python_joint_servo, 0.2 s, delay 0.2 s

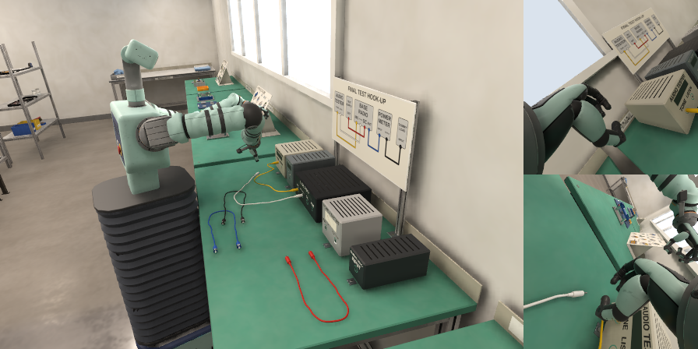R joints 94 40 -105 95 66 -21 26, 511 10 937, 27 2 -96, 26 96 9, 15, tips 14 20 90, 14 59 92, 5 37 62. L joints 53 38 -16 68 108 -64 -20, 655 179 1065, 25 -47 -84, -61 60 -52, 15, tips 14 -20 91, 14 -59 92, 5 -36 62. Torso joints 296. Base. Camera -135 -1375 1553, 40 82 -42, 88 -46 -7
right.servo_j([1.647, 0.691, -1.837, 1.663, 1.153, -0.358, 0.456])
right.gripper.move(0.015)
right.move_thumb(0.014, 0.020, 0.090)
right.move_index(0.014, 0.059, 0.092)
right.move_middle(0.005, 0.037, 0.062)
left.servo_j([0.926, 0.663, -0.286, 1.189, 1.881, -1.115, -0.341])
left.gripper.move(0.015)
left.move_thumb(0.014, -0.020, 0.091)
left.move_index(0.014, -0.059, 0.092)
left.move_middle(0.005, -0.036, 0.062)
torso.move(0.296)
base.move(0.000, 0.000, 0.000)

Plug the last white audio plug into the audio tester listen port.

right.servo_j([1.649, 0.693, -1.836, 1.666, 1.153, -0.360, 0.458])
right.move_thumb(0.014, 0.020, 0.091)
right.move_index(0.014, 0.058, 0.092)
left.servo_j([1.069, 0.505, -0.400, 0.905, 1.780, -1.307, -0.929])
left.move_thumb(0.014, -0.020, 0.090)
left.move_middle(0.005, -0.036, 0.063)
torso.move(0.295)
